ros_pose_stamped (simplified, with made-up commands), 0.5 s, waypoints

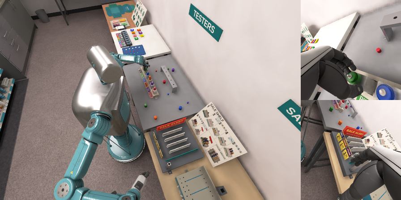R 280 -484 188, 0 0 -100, 51 86 0, 96, tips 15 -12 123, 21 106 124, 4 106 125. L 248 555 97, 0 0 -100, -22 -97 0, 35, tips 15 -22 124, 24 -72 125, 6 -72 125. Base. Camera 355 -535 1114, -4 56 -83, 100 4 -2
right_pose: {position: {x: 0.2798, y: -0.4841, z: 0.1880}, orientation: {x: 0.262, y: 0.965, z: -0.001, w: 0.000}}
right_gripper: {position: 0.0960}
right_thumb: {thumb_x: 0.0150, thumb_y: -0.0120, thumb_z: 0.1231}
right_index: {index_x: 0.0212, index_y: 0.1056, index_z: 0.1242}
right_middle: {middle_x: 0.0040, middle_y: 0.1063, middle_z: 0.1253}
left_pose: {position: {x: 0.2479, y: 0.5546, z: 0.0966}, orientation: {x: -0.994, y: 0.112, z: 0.000, w: 0.001}}
left_gripper: {position: 0.0354}
left_thumb: {thumb_x: 0.0150, thumb_y: -0.0216, thumb_z: 0.1242}
left_index: {index_x: 0.0242, index_y: -0.0720, index_z: 0.1252}
left_middle: {middle_x: 0.0060, middle_y: -0.0721, middle_z: 0.1249}
base: {forward: 0.0000, left: 0.0000, turn_left: 0.000}

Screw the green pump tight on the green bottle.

right_pose: {position: {x: 0.2799, y: -0.4840, z: 0.1880}, orientation: {x: 0.262, y: 0.965, z: 0.000, w: 0.000}}
left_pose: {position: {x: 0.2478, y: 0.5547, z: 0.0966}, orientation: {x: -0.991, y: 0.133, z: 0.001, w: 0.001}}
left_gripper: {position: 0.0258}
left_thumb: {thumb_x: 0.0150, thumb_y: -0.0266, thumb_z: 0.1242}
left_index: {index_x: 0.0242, index_y: -0.0669, index_z: 0.1252}
left_middle: {middle_x: 0.0060, middle_y: -0.0669, middle_z: 0.1249}
base: {forward: -0.0002, left: 0.0002, turn_left: 0.000}
